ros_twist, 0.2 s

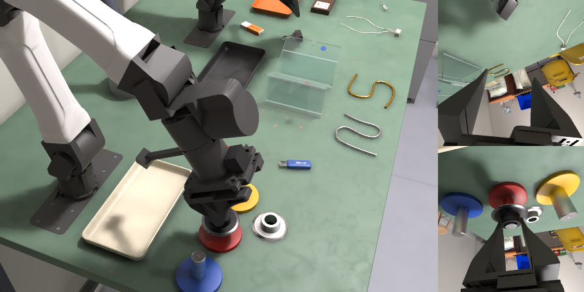R 329 -300 58, 50 3 -87, -4 100 1, 31. L 307 295 120, 61 -5 -79, 53 76 37, 75. Camera 501 -744 657, -26 67 -69, 93 38 1

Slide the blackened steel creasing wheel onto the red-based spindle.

right_twist: {linear: {x: -0.001, y: 0.000, z: -0.074}, angular: {x: 0.00, y: -0.04, z: 0.00}}
right_gripper: {position: 0.021}
left_twist: {linear: {x: 0.000, y: 0.000, z: 0.000}, angular: {x: 0.00, y: 0.00, z: 0.00}}
left_gripper: {position: 0.075}
